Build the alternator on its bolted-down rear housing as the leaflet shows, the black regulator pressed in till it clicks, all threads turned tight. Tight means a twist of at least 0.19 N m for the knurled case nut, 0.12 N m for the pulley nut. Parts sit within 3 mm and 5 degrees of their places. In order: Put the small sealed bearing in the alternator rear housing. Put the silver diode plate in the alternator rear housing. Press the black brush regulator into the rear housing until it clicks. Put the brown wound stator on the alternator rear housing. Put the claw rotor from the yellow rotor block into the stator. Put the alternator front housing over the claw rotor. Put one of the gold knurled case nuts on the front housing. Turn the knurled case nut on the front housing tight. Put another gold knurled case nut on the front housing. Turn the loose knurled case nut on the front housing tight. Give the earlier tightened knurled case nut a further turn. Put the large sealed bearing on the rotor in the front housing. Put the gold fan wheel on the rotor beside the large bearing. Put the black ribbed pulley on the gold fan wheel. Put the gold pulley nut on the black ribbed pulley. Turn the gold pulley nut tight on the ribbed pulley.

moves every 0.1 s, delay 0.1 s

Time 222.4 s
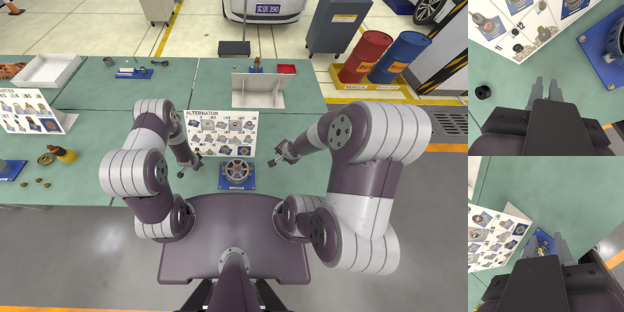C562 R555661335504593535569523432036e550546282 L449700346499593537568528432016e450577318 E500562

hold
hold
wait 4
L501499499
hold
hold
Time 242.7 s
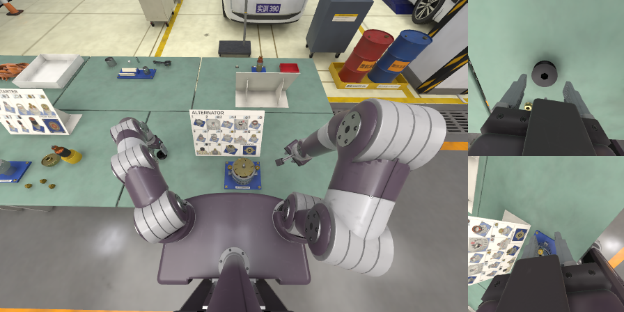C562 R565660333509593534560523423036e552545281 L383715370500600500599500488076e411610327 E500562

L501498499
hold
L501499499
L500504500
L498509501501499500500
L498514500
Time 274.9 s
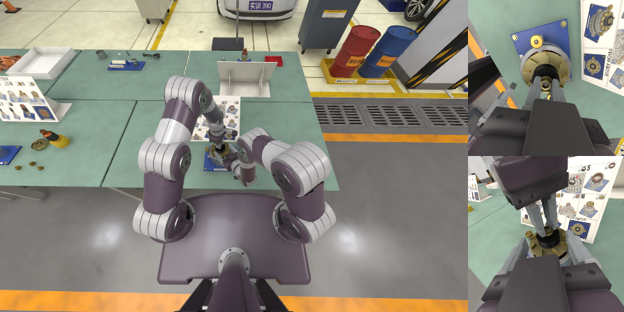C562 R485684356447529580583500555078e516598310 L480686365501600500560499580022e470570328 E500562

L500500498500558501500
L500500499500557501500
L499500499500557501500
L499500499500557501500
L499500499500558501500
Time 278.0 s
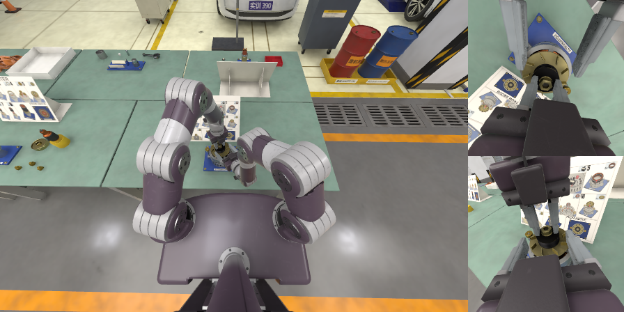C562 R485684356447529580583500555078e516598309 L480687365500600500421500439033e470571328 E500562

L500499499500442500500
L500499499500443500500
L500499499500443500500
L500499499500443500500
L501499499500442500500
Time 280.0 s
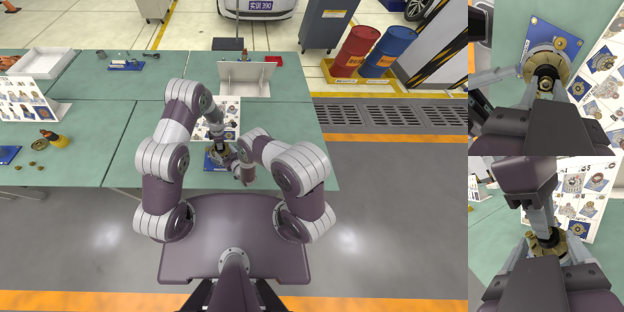C562 R485684356447529580583500555078e516598309 L480687365501600500462500593033e470571327 E500562

L500500499500488501467
hold
hold
hold
L500499499500504500500
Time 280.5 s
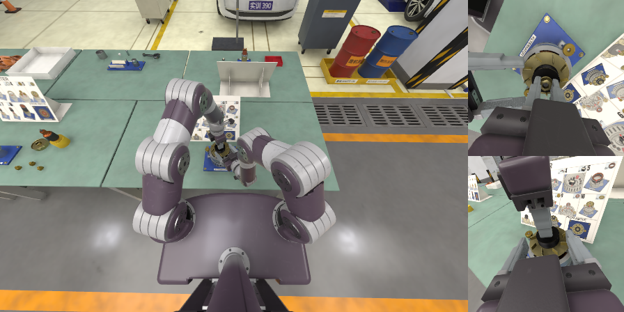C562 R485684356447529580583500555078e516598309 L480687365500600500452500588022e470571328 E500562

L500499499500524500500
L500499499500546500500
L500499499500556500500
L500499499500557500500
L500499499500558500500
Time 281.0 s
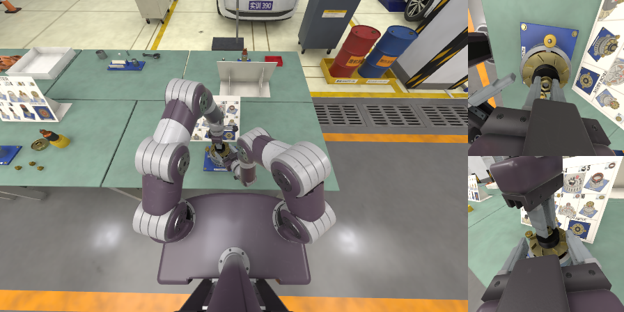C562 R485684356447529580583500555078e516598309 L480687365500600500529500596022e470571327 E500562

L500499499500558500500
L500499499500557500500
L500499498500557500500
L500499498500558501500
L500499499500557501500
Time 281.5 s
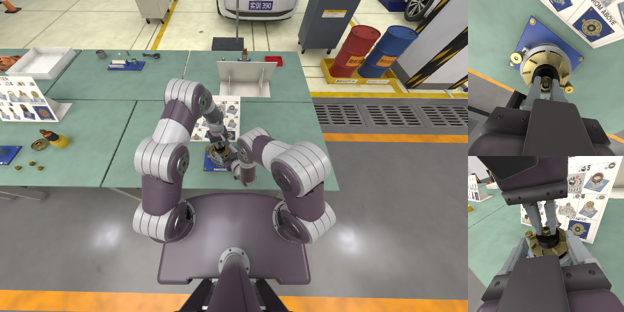C562 R485684355447529580583500555078e516598309 L480687365501600501598499518022e470571327 E500562

L499499499500557501500
L499499499500558501500
L499499499500558501500
L500499499500557501500
L500499499501557501500
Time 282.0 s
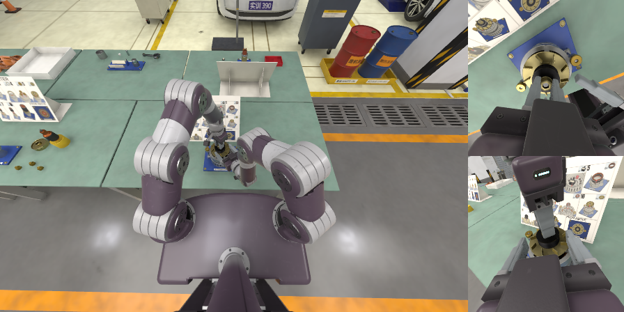C562 R485684356447529580583500555078e516598309 L480687365501600500561499421022e470571327 E500562

L500499499501558501500
L499499499501557501500
L499499499501557501500
L499499499501558500500
L500499499500558500500
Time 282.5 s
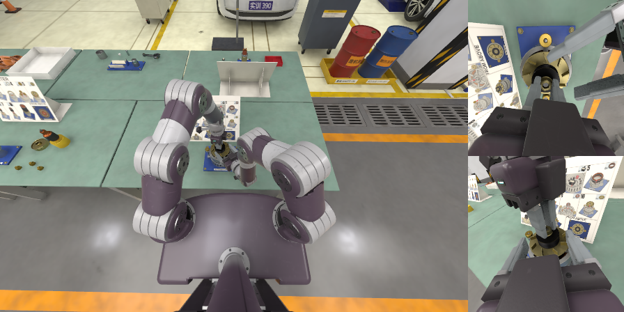C562 R485684356447529580583500555078e516598309 L480687365501600500457500410022e470571327 E500562

L500499499501557501500
L500499499501557501500
L500499499501557500500
L499499500500553500500
L499499500500533500500
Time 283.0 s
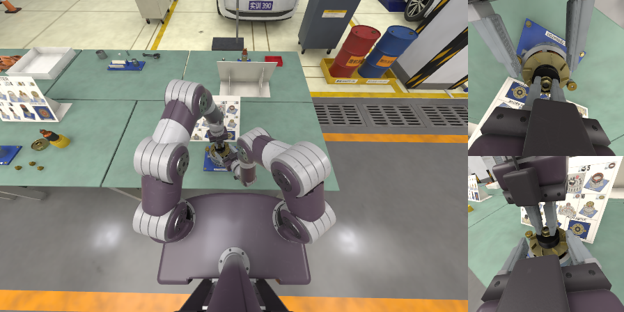C562 R485684356447529580583500555078e516598310 L480687365501600500401501484022e470571327 E500562

L500499499501511501511
L500499499501502501500
hold
hold
hold
hold
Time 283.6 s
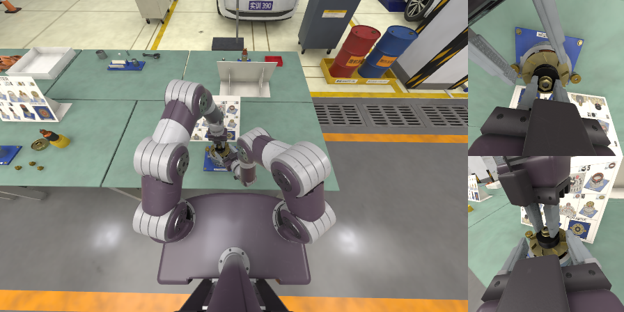C562 R485684356447529580583500555078e516598310 L480687365500600500400500504033e470571327 E500562

hold
hold
L501498499
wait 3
L500500499500476500500
L500500499500451500500
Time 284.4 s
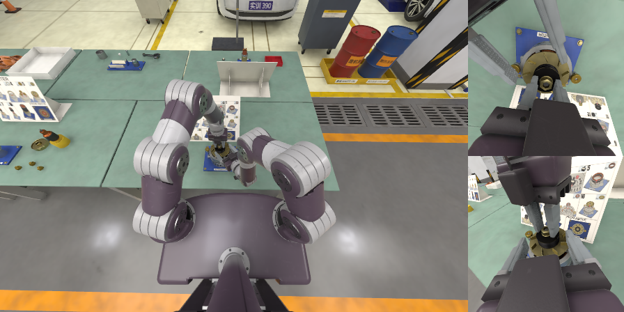C562 R485684356447529580583500555078e516598310 L480687365500600500401500489033e470571327 E500562

L500499499500443500500
L500498499500443500500
L500499499500442500500
L500499499499442500500
L500499499499443500500
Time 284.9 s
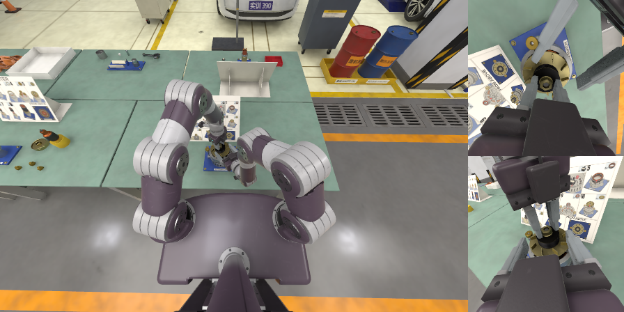C562 R485684356447529580583500555078e516598310 L480687365501600500464500407033e470571327 E500562

L500499499500443500500
L501499499500443500500
L501499498500443500500
L500500498500443501500
L500500499499443500500
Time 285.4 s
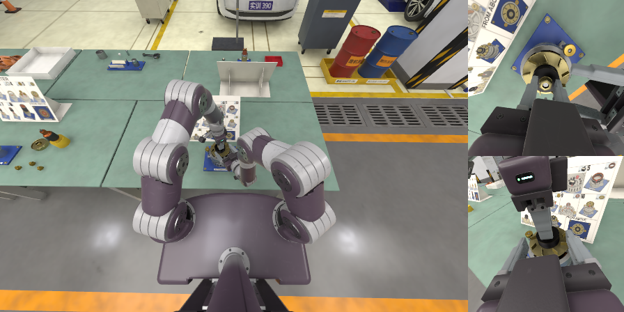C562 R485684356447529580583500555078e516598310 L480687365500600500566500425033e470571327 E500562

L500499499500442500500
L500499499500443500500
L501499499500443500500
L500499499500443500500
L500499499500443500500
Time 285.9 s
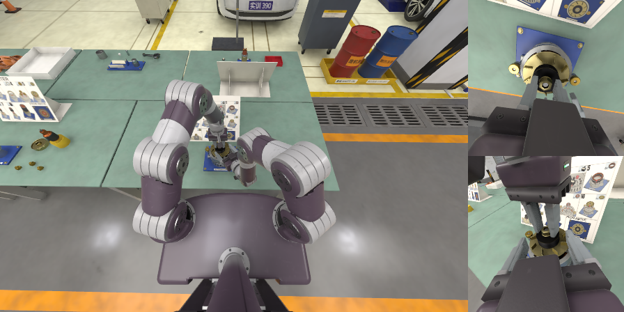C562 R485684356447529580583500555078e516598310 L480687365500600500597500523033e470571327 E500562

L500499499500442500500
L501499499500442500500
L501499499500443500500
L500499499500443500500
L500499499500442500500
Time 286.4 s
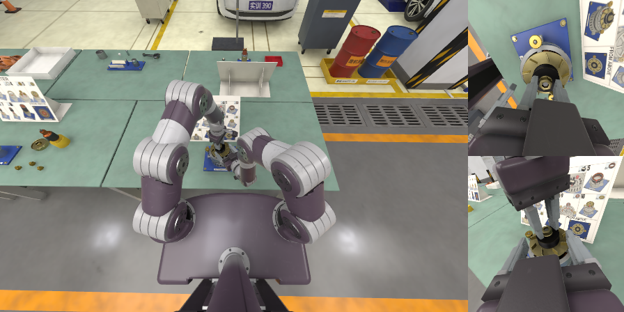C562 R485684356447529580583500555078e516598310 L480687365500600500524500597033e470572327 E500562

L500499499500443500500
L500499499500447500500
L500499499501466500500
L501499499501489500467
L501500499500499500500
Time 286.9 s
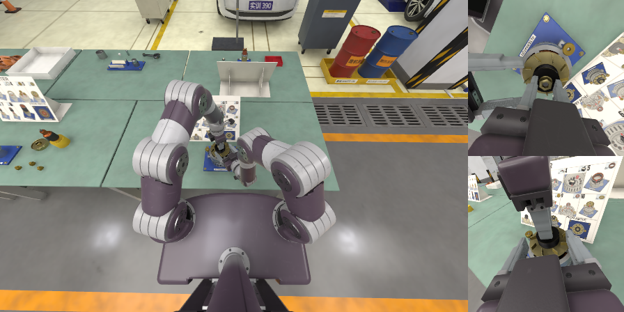C562 R485684356447529580583500555078e516598309 L480687365501600500453500588024e470571327 E500562

hold
hold
L500499499500504500500
L500500499500524500500
L500500499500546500500
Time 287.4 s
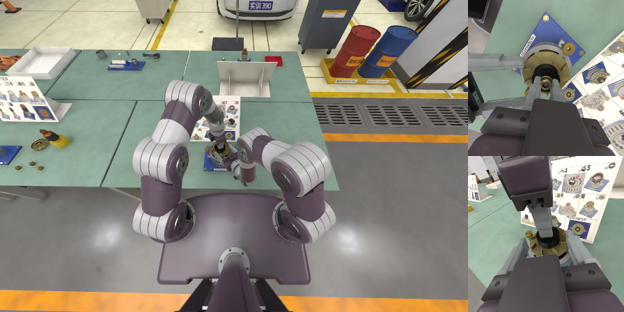C562 R485684356447529580583500555078e516598310 L480687365501600500467500594022e470572327 E500562

L500500499500556500500
L500500499500558500500
L500500499500557500500
L500500499500557500500
L500500499500557500500
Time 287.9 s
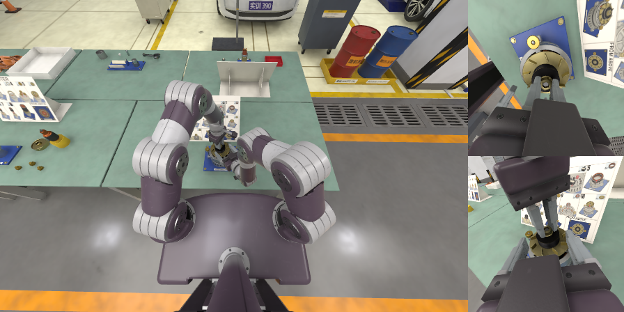C562 R485684356447529580583500555078e516598310 L480687365501600500567499574022e470572327 E500562

L500500499500558501500
L500500499501557501500
L500500499501557500500
L500500499500557500500
L500500499500558501500
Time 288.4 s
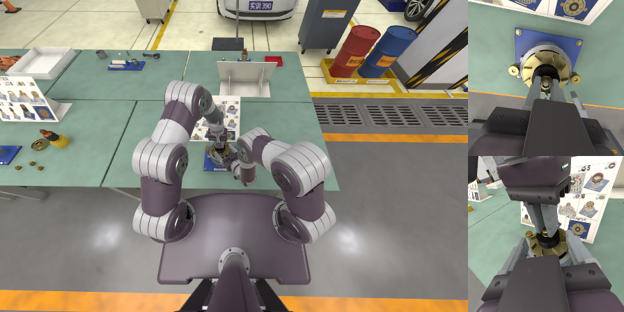C562 R485684356447529580583500555078e516598310 L480687365501600500597499475022e470572327 E500562

L500500499501558501500
L500500499501557500500
L500500500500557500500
L500500500500558500500
L500500500501558500500
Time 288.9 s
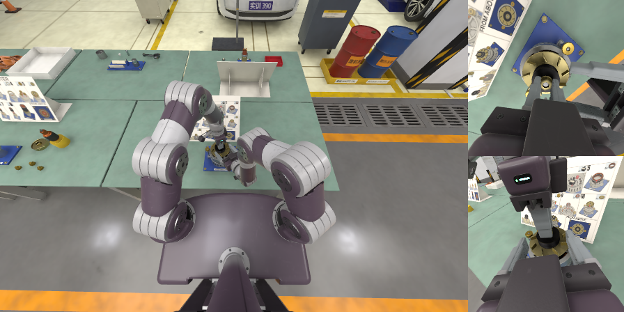C562 R485684356447529580583500555078e516598310 L480687365501600499522499402022e470572327 E500562

L500500499501557500500
L500500499501557500500
L500500500501558500500
L500500500501558500500
L500500499501557500500
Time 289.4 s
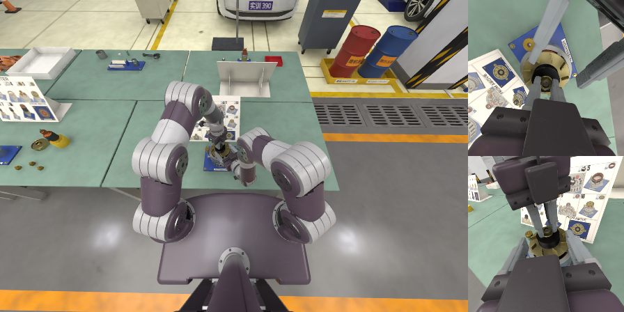C562 R485684356447529580583500555078e516598310 L480687365501600499424500436022e470572327 E500562

L501500499501557500500
L500500499501553500500
L500500499501533500500
L500499499500512500511
hold
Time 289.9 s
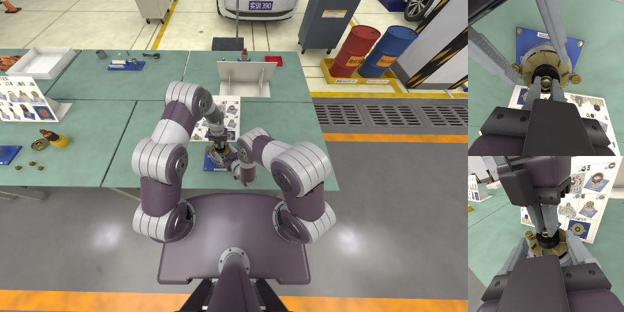C562 R485684356447529580583500555078e516598310 L480687365500600499400500504028e470572326 E500562

hold
hold
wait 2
L500500500500475500500
L500500500500451500500
L500499499500443500500
